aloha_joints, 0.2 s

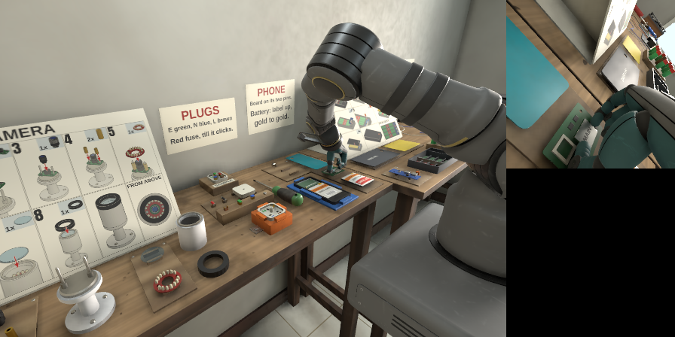R joints 145 -59 119 103 21 36 67, 471 -190 10, -2 0 -100, 0 -100 0, 12, tips 14 22 90, 14 57 90, 5 37 57. Torso joints 505. Base. Camera 16 469 357, 75 -54 -39, -60 -80 -5
[2.527, -1.038, 2.075, 1.792, 0.370, 0.632, 1.169, 0.15, 0.014, 0.022, 0.090, 0.014, 0.057, 0.090, 0.005, 0.037, 0.057, 0.505, 0.000, 0.000, 0.000]

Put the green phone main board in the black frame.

[2.513, -1.022, 2.060, 1.800, 0.363, 0.646, 1.166, 0.00, 0.014, 0.024, 0.089, 0.014, 0.054, 0.090, 0.005, 0.037, 0.056, 0.505, 0.000, 0.000, 0.000]
